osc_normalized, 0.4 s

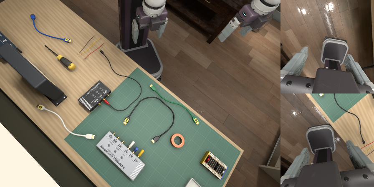R 316 -141 189, 0 0 -100, 0 -100 0, 94. L 427 182 229, 0 0 -100, 0 -100 0, 94. Base. Camera 670 -347 659, -27 20 -94, 33 94 10

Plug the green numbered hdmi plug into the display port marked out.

[0.038, 0.018, -0.011, -0.002, 0.006, 0.000, -1.00, 0.038, 0.018, -0.019, -0.002, 0.006, 0.000, -1.00, 0.448, 0.236, 0.000]
